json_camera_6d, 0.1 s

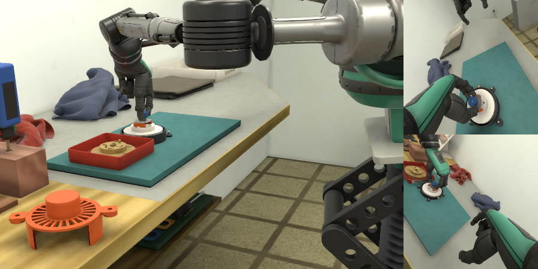R 50 -204 1246, 1 96 28, -100 -1 9, 44, tips 15 6 125, 15 87 125, 7 43 74, -10 40 66, -22 39 60. L -133 -52 1083, 1 96 28, -7 28 -96, 21, tips 15 -29 124, 24 -64 125, 6 -65 125, -10 -43 56, -22 -42 51. Base. Camera 339, -2 -96 -28
{"right": {"position": [0.050, -0.204, 1.246], "rotation": [-0.086, 0.278, -0.957, -0.996, -0.012, 0.086], "gripper": 0.044, "thumb": [0.015, 0.006, 0.125], "index": [0.015, 0.087, 0.125], "middle": [0.007, 0.043, 0.074], "ring": [-0.010, 0.040, 0.066], "little": [-0.022, 0.039, 0.060]}, "left": {"position": [-0.133, -0.052, 1.083], "rotation": [0.997, 0.010, -0.071, -0.072, 0.277, -0.958], "gripper": 0.021, "thumb": [0.015, -0.029, 0.124], "index": [0.024, -0.064, 0.125], "middle": [0.006, -0.065, 0.125], "ring": [-0.010, -0.043, 0.056], "little": [-0.022, -0.042, 0.051]}, "base": [0.000, 0.000, 0.000]}

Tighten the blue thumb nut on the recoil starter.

{"right": {"position": [0.049, -0.204, 1.246], "rotation": [-0.086, 0.278, -0.957, -0.996, -0.012, 0.086], "gripper": 0.044, "thumb": [0.015, 0.006, 0.125], "index": [0.015, 0.088, 0.125], "middle": [0.007, 0.043, 0.073], "ring": [-0.010, 0.040, 0.066], "little": [-0.021, 0.039, 0.060]}, "left": {"position": [-0.133, -0.052, 1.083], "rotation": [0.987, -0.056, 0.153, 0.163, 0.271, -0.949], "gripper": 0.023, "thumb": [0.015, -0.027, 0.124], "index": [0.024, -0.066, 0.125], "middle": [0.006, -0.067, 0.125], "ring": [-0.010, -0.043, 0.056], "little": [-0.021, -0.041, 0.052]}, "base": [0.000, 0.000, 0.000]}
